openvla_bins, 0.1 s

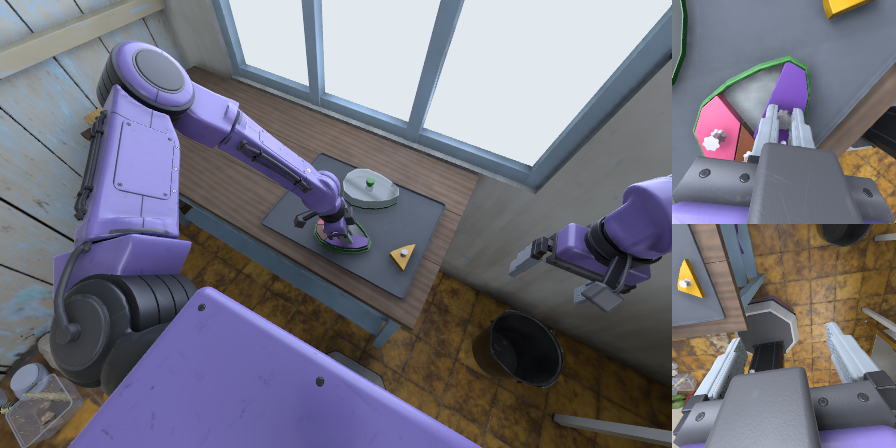R 363 98 458, 0 53 85, 88 40 -25, 94. L 31 36 757, 31 52 80, -2 84 -54, 16. Camera 708, 0 -53 -85

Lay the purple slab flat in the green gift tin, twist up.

128 128 128 128 128 128 255 128 128 129 128 127 127 33
